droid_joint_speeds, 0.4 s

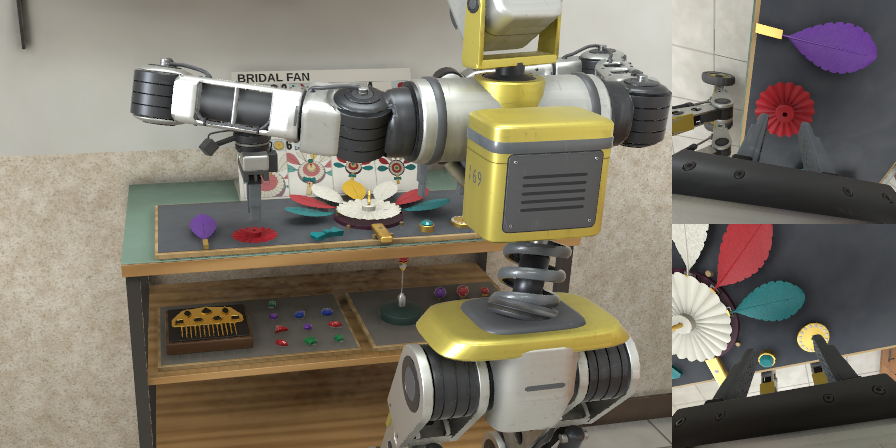R joints 93 23 -96 103 91 -84 80, 406 -42 83, 1 1 -100, -2 -100 -1, 70. L joints 108 70 -118 110 -88 77 127, 399 334 65, 0 0 -100, 100 -2 0, 38. Torso joints 371. Base. Camera -1064 510 561, 92 -21 -34, -22 -98 1

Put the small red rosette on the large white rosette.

[-0.07, 0.34, -0.07, 0.32, -0.13, 0.06, -0.01, 0.36, 0.00, 0.00, 0.00, 0.00, 0.00, 0.00, 0.00, 0.65, 0.000, 0.000, 0.000, 0.000]
